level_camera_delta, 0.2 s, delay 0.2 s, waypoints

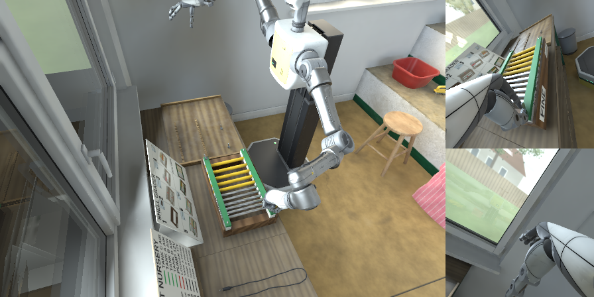R -231 608 1557, -41 90 -12, -90 -43 -11, 104, tips 9 -10 133, 25 112 135, 7 113 135, -11 113 131. L 217 989 585, -1 100 0, 80 0 -60, 5, tips 16 -35 134, 17 -66 136, 7 -48 81, -11 -44 72. Base. Camera 1101, 0 73 69, 100 0 0

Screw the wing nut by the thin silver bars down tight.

R500500501500500499500t500500500i500500500m500500500r500500500 L500500499500501500499t500499500i500501499m500500500r499500499 B500500500
